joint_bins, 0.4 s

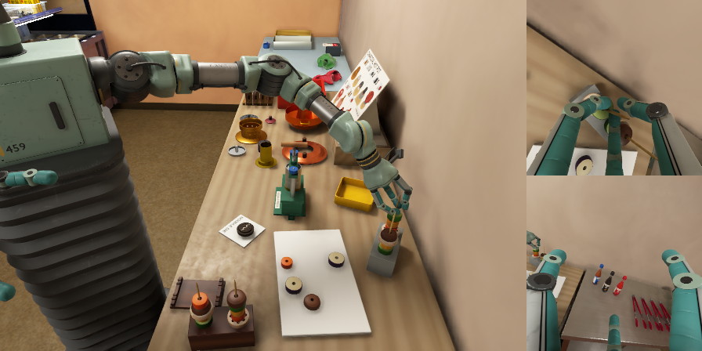R joints 46 20 -23 136 70 -83 140, 500 -5 506, 63 77 -7, 76 -63 -14, 142, tips 0 -82 147, 71 41 147, -71 41 147. L joints 39 84 -65 66 84 -33 -144, 436 785 161, 50 37 -78, 67 40 62, 11, tips 0 14 146, 12 -7 147, -12 -7 147. Torso joints 480. Base. Camera 886 129 764, -73 38 -57, 47 88 -2

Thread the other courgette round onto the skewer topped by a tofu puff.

128 128 128 128 128 128 128 255 128 128 128 128 128 128 128 128 128 125 131 127 136 119 131 140 20 128 128 128 128 128 128 128 128 128 128 128 128 128
